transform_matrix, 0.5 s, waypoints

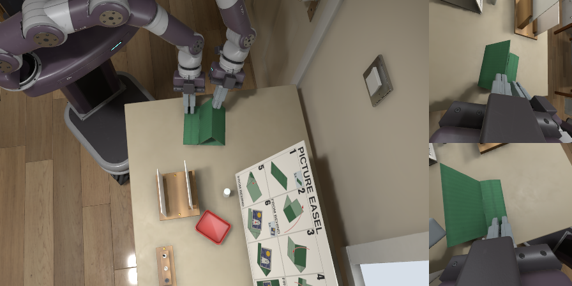R 397 139 27, 39 -38 -84, -69 -72 0, 8. L 463 196 92, 22 -56 -80, -64 -70 32, 0. Base. Camera 800 -161 1140, -22 24 -95, 67 74 3
right matrix: 0.605 -0.695 0.389 0.397 -0.581 -0.719 -0.381 0.139 0.544 0.005 -0.839 0.027; gripper: 0.008
left matrix: 0.737 -0.639 0.221 0.463 -0.440 -0.701 -0.562 0.196 0.514 0.317 -0.797 0.092; gripper: 0.000
base: 0.000 0.000 0.000

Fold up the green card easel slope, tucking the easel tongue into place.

right matrix: 0.591 -0.696 0.408 0.396 -0.597 -0.717 -0.360 0.136 0.543 -0.031 -0.839 0.033; gripper: 0.040
left matrix: 0.737 -0.639 0.222 0.463 -0.441 -0.703 -0.558 0.196 0.513 0.313 -0.799 0.091; gripper: 0.005
